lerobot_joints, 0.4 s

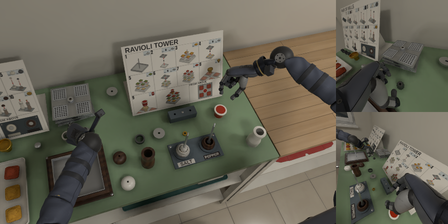R joints 93 50 -90 76 125 -62 -13, 601 -201 207, -29 35 -89, 77 64 0, 16, tips 15 25 124, 15 69 126, 6 43 74, -10 40 66, -21 39 59. L joints 77 48 -94 79 42 -52 108, 703 329 39, 31 -29 -91, -68 -74 0, 24, tips 17 -20 106, 17 -74 108, 6 -44 74, -9 -40 66, -21 -39 60. Torso joints 708. Base. Camera 158 266 1015, 46 -24 -85, -35 -93 7
{"right_j1.pos": 92.8, "right_j2.pos": 49.7, "right_j3.pos": -89.9, "right_j4.pos": 75.7, "right_j5.pos": 125.3, "right_j6.pos": -62.2, "right_j7.pos": -12.6, "right_grip.pos": 16, "right_thumb_x.pos": 14.9, "right_thumb_y.pos": 25.4, "right_thumb_z.pos": 124.4, "right_index_x.pos": 14.8, "right_index_y.pos": 68.9, "right_index_z.pos": 125.7, "right_middle_x.pos": 6.1, "right_middle_y.pos": 43.3, "right_middle_z.pos": 73.8, "right_ring_x.pos": -9.5, "right_ring_y.pos": 40.2, "right_ring_z.pos": 66.0, "right_little_x.pos": -21.1, "right_little_y.pos": 39.2, "right_little_z.pos": 59.3, "left_j1.pos": 76.9, "left_j2.pos": 48.2, "left_j3.pos": -94.2, "left_j4.pos": 79.0, "left_j5.pos": 41.7, "left_j6.pos": -51.9, "left_j7.pos": 108.0, "left_grip.pos": 25, "left_thumb_x.pos": 16.5, "left_thumb_y.pos": -19.7, "left_thumb_z.pos": 106.4, "left_index_x.pos": 16.8, "left_index_y.pos": -74.1, "left_index_z.pos": 107.9, "left_middle_x.pos": 6.2, "left_middle_y.pos": -43.6, "left_middle_z.pos": 74.0, "left_ring_x.pos": -9.5, "left_ring_y.pos": -40.2, "left_ring_z.pos": 66.3, "left_little_x.pos": -21.5, "left_little_y.pos": -38.7, "left_little_z.pos": 59.7, "t1.pos": 708.5, "forward.pos": 0.0, "left.pos": 0.0, "turn_left.pos": 0.0}

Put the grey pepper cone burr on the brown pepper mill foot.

{"right_j1.pos": 92.7, "right_j2.pos": 49.7, "right_j3.pos": -89.9, "right_j4.pos": 75.6, "right_j5.pos": 125.3, "right_j6.pos": -62.3, "right_j7.pos": -12.6, "right_grip.pos": 16, "right_thumb_x.pos": 14.8, "right_thumb_y.pos": 25.5, "right_thumb_z.pos": 124.4, "right_index_x.pos": 14.6, "right_index_y.pos": 68.4, "right_index_z.pos": 125.6, "right_middle_x.pos": 5.9, "right_middle_y.pos": 43.1, "right_middle_z.pos": 73.6, "right_ring_x.pos": -9.6, "right_ring_y.pos": 40.2, "right_ring_z.pos": 66.1, "right_little_x.pos": -21.0, "right_little_y.pos": 39.1, "right_little_z.pos": 59.3, "left_j1.pos": 76.1, "left_j2.pos": 46.6, "left_j3.pos": -94.1, "left_j4.pos": 77.0, "left_j5.pos": 41.2, "left_j6.pos": -51.2, "left_j7.pos": 108.1, "left_grip.pos": 25, "left_thumb_x.pos": 16.5, "left_thumb_y.pos": -19.8, "left_thumb_z.pos": 106.3, "left_index_x.pos": 16.8, "left_index_y.pos": -74.0, "left_index_z.pos": 107.8, "left_middle_x.pos": 6.2, "left_middle_y.pos": -43.6, "left_middle_z.pos": 73.7, "left_ring_x.pos": -9.5, "left_ring_y.pos": -40.2, "left_ring_z.pos": 66.5, "left_little_x.pos": -21.3, "left_little_y.pos": -38.7, "left_little_z.pos": 59.7, "t1.pos": 708.5, "forward.pos": 0.0, "left.pos": 0.0, "turn_left.pos": 0.0}
